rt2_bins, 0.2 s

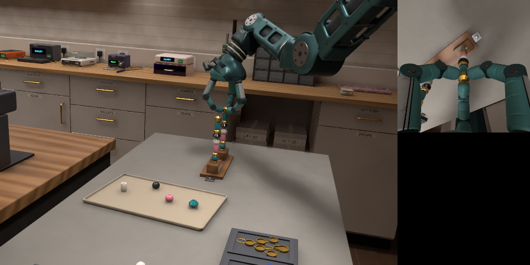R 374 -439 1020, 0 0 -100, -97 -25 0, 14, tips 0 -15 136, 13 7 136, -13 8 136. Camera 377 664 1265, 6 -96 -27, -99 -8 6

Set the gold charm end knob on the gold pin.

0 128 128 128 127 129 55 255 128 128 128 128 127 128 128 128 128
